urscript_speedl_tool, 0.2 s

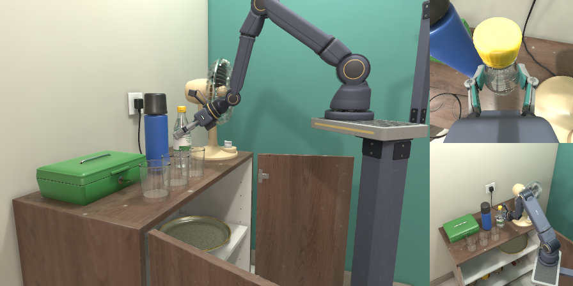R -124 160 1042, -81 57 13, 15 0 99, 61. Camera 1080, 0 18 98, 100 0 0

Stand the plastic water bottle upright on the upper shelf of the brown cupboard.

speedl(in_tool([-0.004, -0.001, 0.002, 0.00, -0.04, -0.01]), a=5)
rq_move(104)
